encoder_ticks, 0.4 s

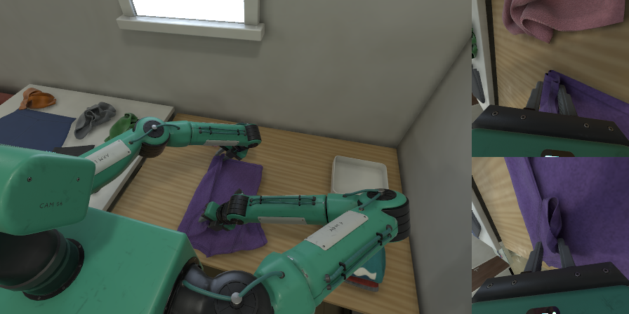R joints 75 43 -116 127 54 -30 96, 366 -33 39, 0 64 -77, -1 -77 -64, 28. L joints 81 -15 -123 38 86 -97 55, 674 12 40, 0 65 -76, 0 -76 -65, 28. Torso joints 626. Base. Camera 35 -288 871, 60 22 -77, 28 -96 -5
2905,2534,727,3495,2664,1709,3137,28,2969,1875,645,2482,3022,944,2677,28,626,0,0,2048

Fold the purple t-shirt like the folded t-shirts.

2921,2574,704,3508,2686,1728,3095,28,2946,1825,649,2399,3013,933,2647,28,626,0,0,2048
